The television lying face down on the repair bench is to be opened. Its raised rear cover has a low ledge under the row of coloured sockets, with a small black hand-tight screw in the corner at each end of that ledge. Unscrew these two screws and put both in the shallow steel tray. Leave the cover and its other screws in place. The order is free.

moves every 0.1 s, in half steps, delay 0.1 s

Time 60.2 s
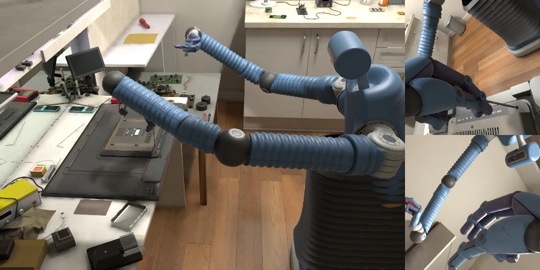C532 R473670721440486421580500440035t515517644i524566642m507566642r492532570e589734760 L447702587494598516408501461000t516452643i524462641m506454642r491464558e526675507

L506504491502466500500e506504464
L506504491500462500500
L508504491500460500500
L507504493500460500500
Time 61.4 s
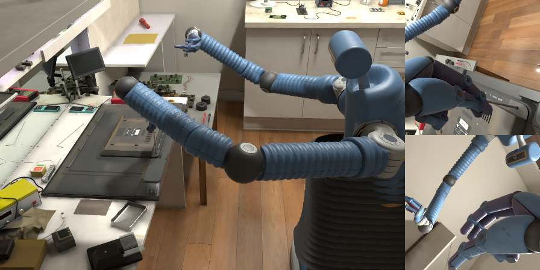C532 R473670721440486421580500440035t515517644i524566642m507566642r492532570e589734759 L449702585486598511443501418000t516452643i524462641m506454642r491464558e533674487

L501502496
L501500496
L503500496500494502500
L505500497500488502500
L505502495500482500500
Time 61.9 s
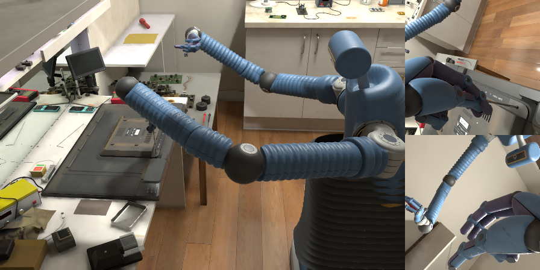C532 R473670721440486421580500440035t515517644i524566642m507566642r492532570e589734760 L449702585485598510446501416000t516452643i524462641m506454642r491464558e533673485

L505504495500478500500
L507504495500474500500e507496483
L507506495500474500500
L505506497500482500500
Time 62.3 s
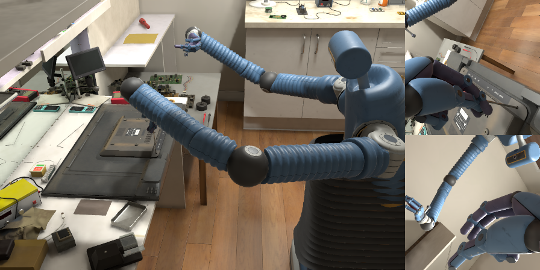C532 R474670721440486421580500439035t515517644i524566642m507566642r492532570e589734760 L450702584484598508461501408000t516452643i524462641m506454642r491464558e536672480

hold
hold
L500502498
L500496498
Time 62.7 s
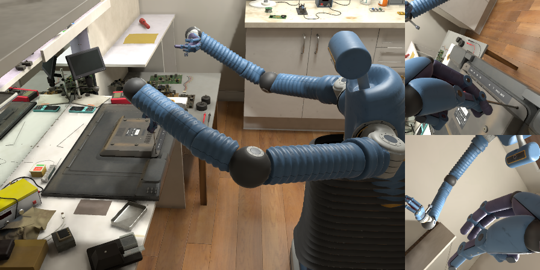C532 R473670721440486421580500440035t515517644i524566642m507566642r492532570e589734760 L450702584484598507464501407000t516452643i524462641m506454642r491464558e536672479

L502490498
L502484498500506500500
L496484499500538500500e475506553
L489490502500574502500e461514591
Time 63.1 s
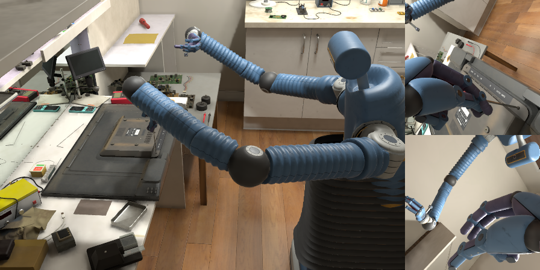C532 R474669721440486421580500439035t515517644i524566642m507566642r492532570e589734760 L450700584485598509455501411000t516452643i524462641m506454642r491464558e535671483

L486496510500594500500e453518624
L488496512500594500500e458514633
L494496509498572500500e469510612
L499496504498548500500e480506582
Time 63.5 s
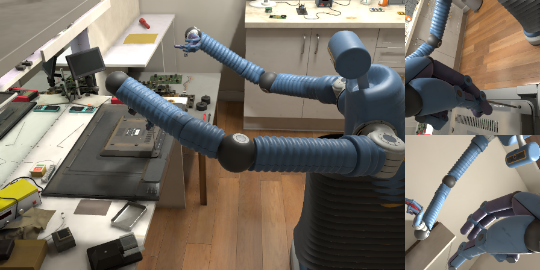C532 R473670721440486421580500440035t515517644i524566642m507566642r492532570e589734759 L447700587492598516412501453000t516452643i524462641m506454642r491464558e527673504

L502494500498534500500t501473491
R503496496 L502496502500530500500e488496561
L499500506500528500500e496470560
R500498498e493502495 L499500508498528500500e508436564
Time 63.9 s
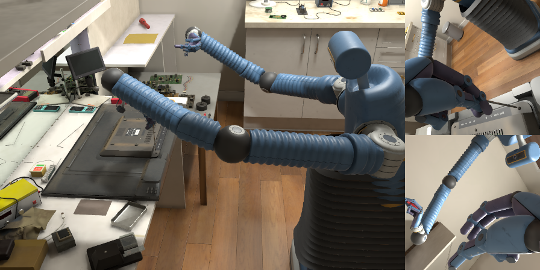C532 R473670721440486421580500439035t515517644i524566642m507566642r492532570e589734760 L447700588496598518403501474000t516452643i524462641m506454642r491464558e526670513

L502492502498524502500e510428564
L503492496500514502500e507462542
Le500494524
hold
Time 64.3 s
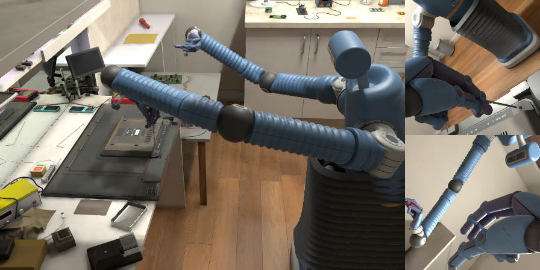C532 R474669721440486421580500440035t515517644i524566642m507566642r492532570e589734760 L447699589498598518401500485000t516452643i524462641m506454642r491464558e529659518

hold
hold
hold
hold
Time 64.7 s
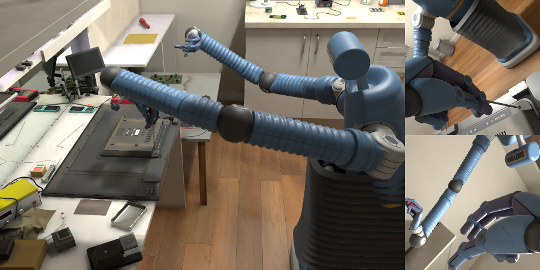C532 R473669721440486421580500440035t515517644i524566642m507566642r492532570e589734760 L447699589498598518401500485000t516452643i524462641m506454642r491464558e529659518

hold
L502504498
L502510498
L502510498
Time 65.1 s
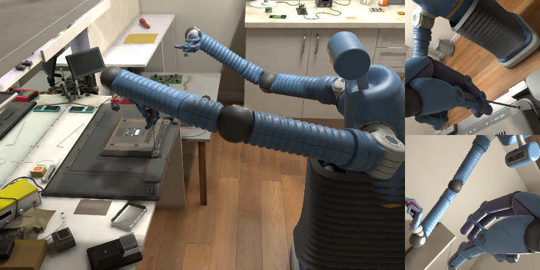C532 R473670721440486421580500440035t515517644i524566642m507566642r492532570e589734760 L447701589498598518401500485000t516452643i524462641m506454642r491464558e528660518

L503506496
L502504498
L502504498500498500500
L504502499500492500500
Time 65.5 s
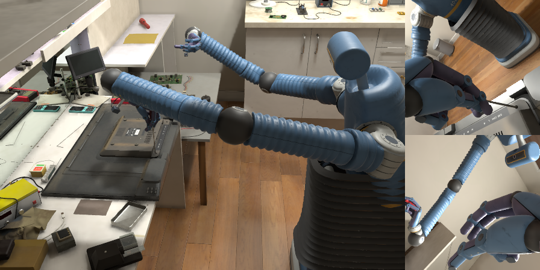C532 R473669721440486421580500440035t515517644i524566642m507566642r492532570e589734760 L447702589497598518401500485000t516452643i524462641m506454642r491464558e528661518

L505500495500484500500
L505498493502474500500e499504482
L504498490502466498500e504500474
L506498491502462498500e506502466
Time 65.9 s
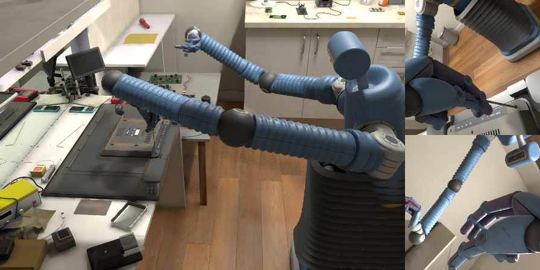C532 R473669721440486421580500440035t515517644i524566642m507566642r492532570e589733760 L447703588494598517405500468000t516452643i524462641m507454642r491464558e530659511

L508500491500462498500e505518460
L508498491500462500500e504526454
L507498493502462500500e499532455
L507498493502462500500e501534456
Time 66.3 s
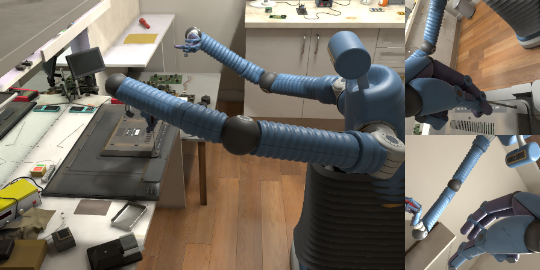C532 R473670721440486421580500439035t515517644i524566642m507566642r492532570e589734760 L448703586490598514418500443000t516452643i524462641m506454642r491464558e532661500

L507500493502466498500e500536464
L505500495502480498500
hold
hold
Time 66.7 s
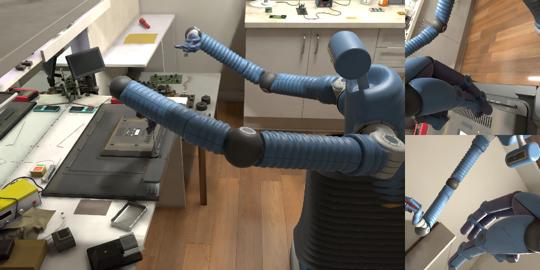C532 R473670721440486421580500440035t515517644i524566642m507566642r492532570e589734760 L448703586488598513428500431000t516452643i524462641m506454642r491464558e532665493

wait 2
L502494498
L502488498
L502482498
L504480499500506500500
